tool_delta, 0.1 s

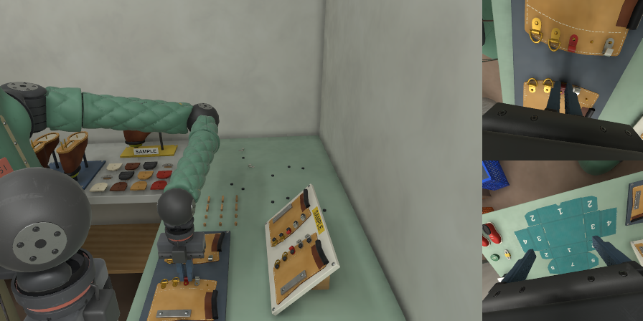R -184 384 270, 0 100 0, 1 0 100, 110. L -171 676 748, 0 100 0, 100 0 -3, 10. Base. Camera 707, -2 43 90, 100 4 0

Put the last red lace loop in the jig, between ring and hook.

R500500500500500500500 L500500500500499500515 B500500500
